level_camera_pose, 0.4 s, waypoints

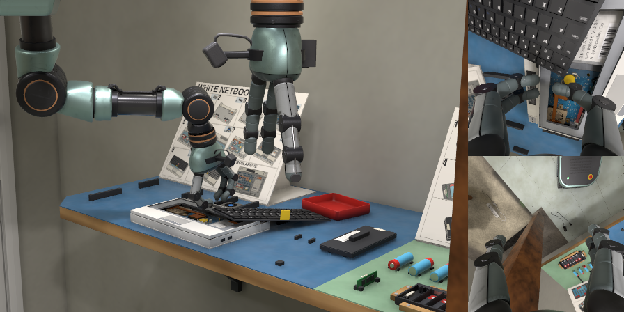R 48 163 794, 0 100 0, -21 0 98, 126, tips 0 -75 146, 12 74 147, -12 74 147. L -41 422 1500, 17 97 17, -68 24 -69, 18, tips 0 18 129, 12 -17 131, -12 -17 131. Base. Camera 467, 0 20 98, 100 0 0
R512541448500600500479500598126t500500500i500500500m500500500 L490605625517597517432524431018t500500500i500500500m500500500 B500500500

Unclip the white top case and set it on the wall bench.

L483603620516598513431520430055t500520507i500480508m500480508
